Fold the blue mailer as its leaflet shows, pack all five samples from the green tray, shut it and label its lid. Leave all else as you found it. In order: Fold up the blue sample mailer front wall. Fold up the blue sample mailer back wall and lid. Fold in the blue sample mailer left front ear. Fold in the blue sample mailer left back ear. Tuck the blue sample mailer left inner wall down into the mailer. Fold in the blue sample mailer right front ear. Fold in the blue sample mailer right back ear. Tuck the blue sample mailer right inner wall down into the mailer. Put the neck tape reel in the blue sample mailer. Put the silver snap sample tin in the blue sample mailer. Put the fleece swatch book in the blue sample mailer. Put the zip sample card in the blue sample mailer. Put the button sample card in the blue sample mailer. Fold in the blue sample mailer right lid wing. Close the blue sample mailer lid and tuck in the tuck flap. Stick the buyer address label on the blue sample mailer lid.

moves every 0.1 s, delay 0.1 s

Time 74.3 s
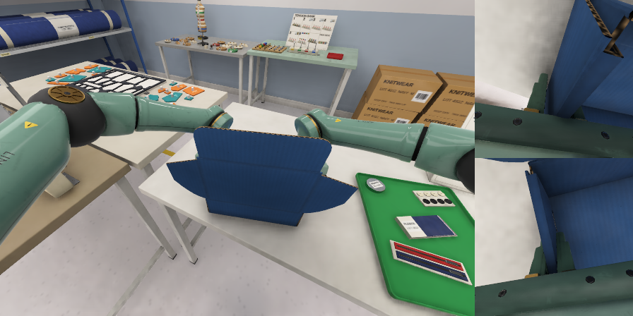C544 R543618324494593463402501518009e591547291 L482620335495594466599500485020e434540312 E507544

L498503496
L498498497
L498493497
L499490498
L500491499
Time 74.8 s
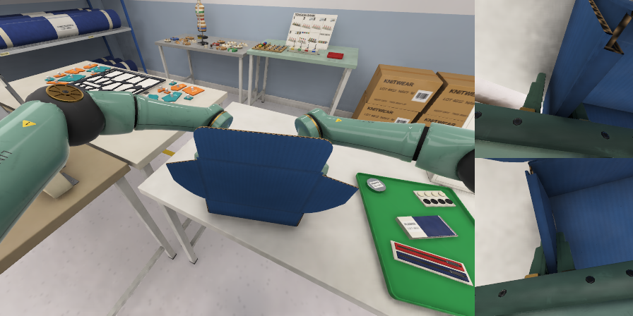C544 R543618324494593463402500517009e591546290 L482618333494593463599500485026e434538312 E507544

L500496499
hold
hold
hold
L500499499500500500474
hold
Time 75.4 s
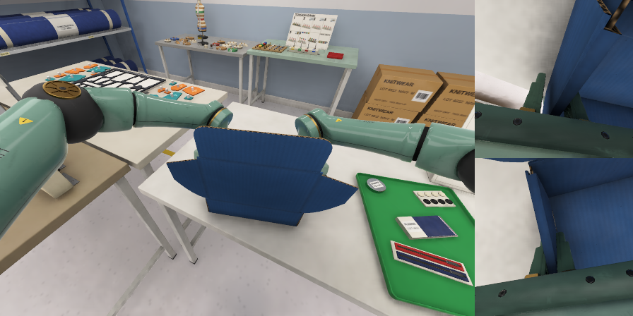C544 R543618324494593463402500518009e591546290 L482617333494593462599500485025e434538312 E507544

hold
hold
R500499498 L500500499
R501499493 L501499494
R502498488 L502498488
R503498484 L502498485
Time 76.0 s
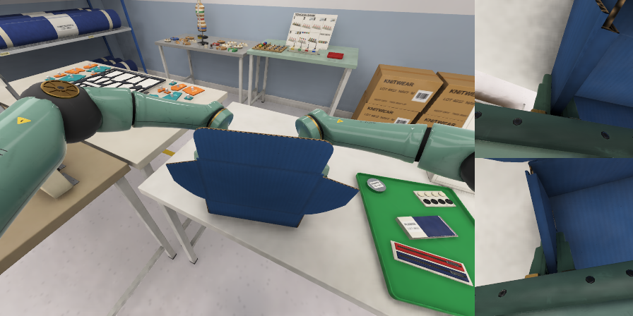C544 R543618322494593463402500518009e592546290 L482617332494593463599500484009e433538312 E507544

R503498483500501500500 L503499484500500500500
R503499483 L502500485
R502500485 L502500486
R502500490 L501499490
hold
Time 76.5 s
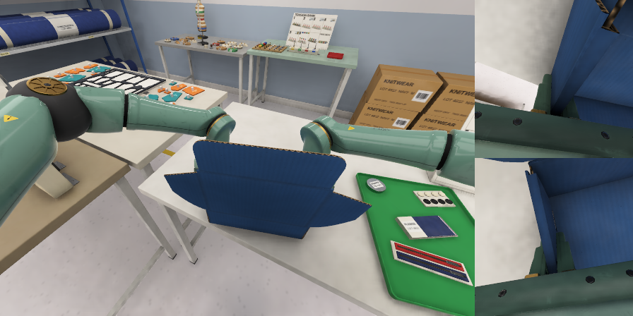C544 R545618315494593464402500518009e598546287 L484617324494593463599499483009e430537311 E507544

R500499499
hold
L500500500
hold
hold
R500499499
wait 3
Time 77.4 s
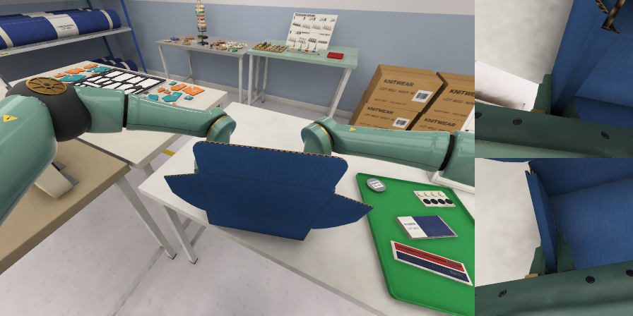C544 R545618314494593463402501518009e599546286 L484616324494593463599499483009e430537311 E507544

B500496501
B498486503
B496473505
B494463506
B494461507
B495469506
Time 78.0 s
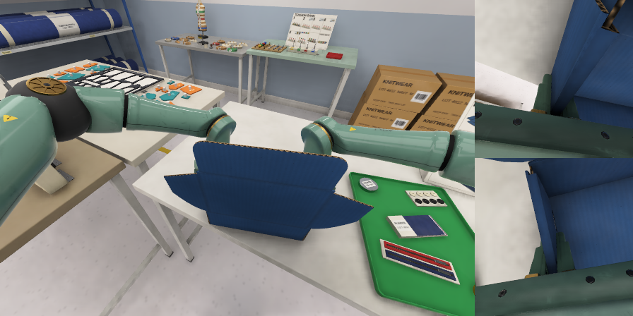C544 R545618314494593463402501518009e599546286 L484617324494593463599499483009e430537311 E507544

B497482503
hold
hold
hold
hold
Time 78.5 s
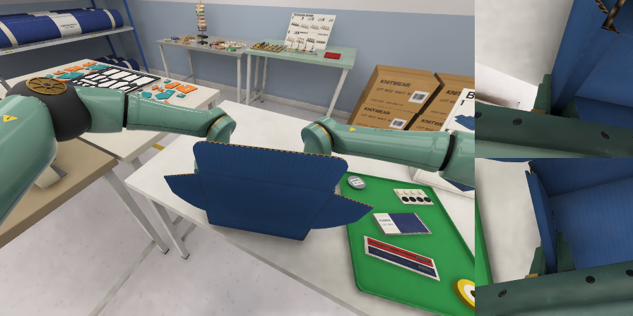C544 R545618314494593463402501518009e599546286 L484617324494593463599499483009e430537311 E507544

R500500499500500500517 L500500499500500500517
hold
R500501500
R501497501 L501496501
R501481505 L502476506
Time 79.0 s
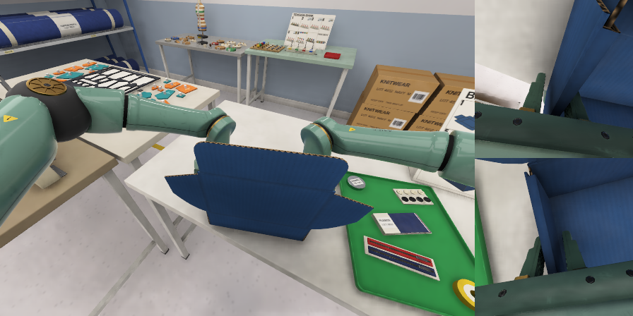C544 R545618314494593463402501518026e599546286 L484617324494593463599499483026e430537311 E507544

R502461510500501500540 L501455513501501499500
R507448510501507498540 L495446519505508493500
R514448507501514495515 L487450521510516485500
R524464505502526492500 L478463521515524478500
R533482505502537489500 L472476520518529473540
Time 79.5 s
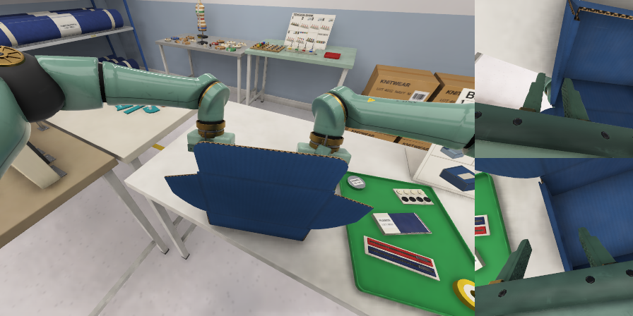C544 R548599318493593465404503528070e601535285 L482597332500595470595491472026e424526309 E507544

R539494505502543487500 L470485516520532471540
R541497502502544487500 L469488511520533470540
R543498492503543487500 L470491503520532470534
R547500481503542487500 L469493497520532469500
R548503469502538488500 L469495491520532470500
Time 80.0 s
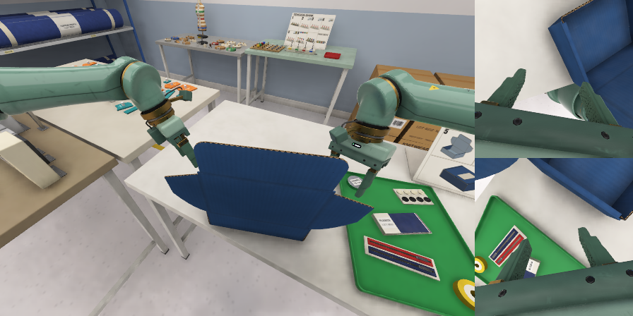C544 R568594319491597476451517585070e615533274 L466588339540591494553471420090e391531294 E507544

R549505459502536489500 L468496488520533470500
R548505455502533489500 L469496486520532470500
R548505455501532490500 L471496487519530471500
R548506455501533490500 L481497492512519481500
R548507454501533490500 L493499497
